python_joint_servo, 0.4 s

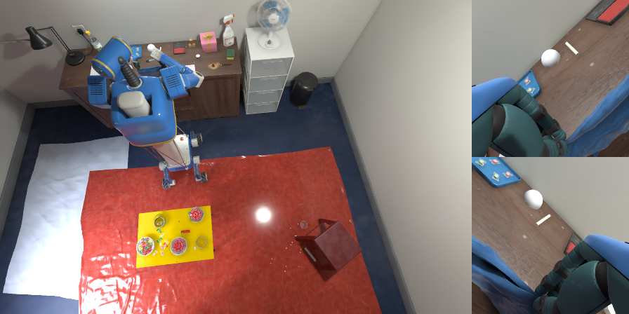R joints 36 28 -35 120 19 -105 55, 523 -80 478, -3 0 -100, 100 -4 -3, 0, tips 15 33 123, 21 46 124, 5 44 124. L joints 25 18 -18 121 11 -105 29, 531 123 477, -3 0 -100, -100 4 3, 0, tips 15 -33 123, 21 -44 123, 5 -42 123. Torso joints 608. Base. Camera -882 -444 1821, 34 -6 -94, -17 -99 0
right.servo_j([0.624, 0.494, -0.616, 2.103, 0.337, -1.830, 0.959])
right.gripper.move(0.000)
right.move_thumb(0.015, 0.033, 0.123)
right.move_index(0.021, 0.046, 0.124)
right.move_middle(0.005, 0.044, 0.124)
left.servo_j([0.434, 0.306, -0.313, 2.118, 0.201, -1.829, 0.510])
left.gripper.move(0.000)
left.move_thumb(0.015, -0.033, 0.123)
left.move_index(0.021, -0.044, 0.123)
left.move_middle(0.005, -0.042, 0.123)
torso.move(0.608)
base.move(0.000, 0.000, 0.000)

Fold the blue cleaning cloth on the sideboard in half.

right.servo_j([0.507, 0.480, -0.685, 2.200, 0.282, -1.886, 1.036])
right.move_thumb(0.019, 0.065, 0.108)
right.move_index(0.018, 0.024, 0.111)
right.move_middle(0.005, 0.035, 0.118)
left.servo_j([0.297, 0.325, -0.347, 2.202, 0.214, -1.827, 0.498])
left.move_thumb(0.020, -0.064, 0.109)
left.move_index(0.017, -0.024, 0.111)
left.move_middle(0.005, -0.035, 0.118)
